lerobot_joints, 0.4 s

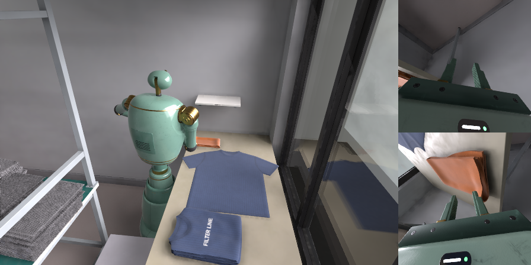R joints 20 -4 -55 98 16 -148 78, 414 -72 885, 54 -55 -64, -10 71 -70, 36. L joints 41 61 -79 129 47 -71 68, 353 206 834, 37 -20 -91, 48 88 0, 39. Torso joints 363. Base. Camera -1191 -948 1877, 79 40 -47, 46 -89 1
{"right_j1.pos": 20.1, "right_j2.pos": -4.3, "right_j3.pos": -55.3, "right_j4.pos": 98.3, "right_j5.pos": 15.6, "right_j6.pos": -148.0, "right_j7.pos": 78.0, "right_grip.pos": 33, "left_j1.pos": 41.0, "left_j2.pos": 61.2, "left_j3.pos": -78.7, "left_j4.pos": 129.4, "left_j5.pos": 46.9, "left_j6.pos": -71.1, "left_j7.pos": 67.8, "left_grip.pos": 35, "t1.pos": 362.9, "forward.pos": 0.0, "left.pos": 0.0, "turn_left.pos": 0.0}

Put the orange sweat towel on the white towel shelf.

{"right_j1.pos": 19.8, "right_j2.pos": 1.1, "right_j3.pos": -50.6, "right_j4.pos": 109.1, "right_j5.pos": 23.4, "right_j6.pos": -141.1, "right_j7.pos": 72.5, "right_grip.pos": 45, "left_j1.pos": 41.0, "left_j2.pos": 61.2, "left_j3.pos": -78.7, "left_j4.pos": 129.4, "left_j5.pos": 46.9, "left_j6.pos": -71.1, "left_j7.pos": 67.9, "left_grip.pos": 35, "t1.pos": 362.9, "forward.pos": -0.1, "left.pos": -0.1, "turn_left.pos": 0.0}
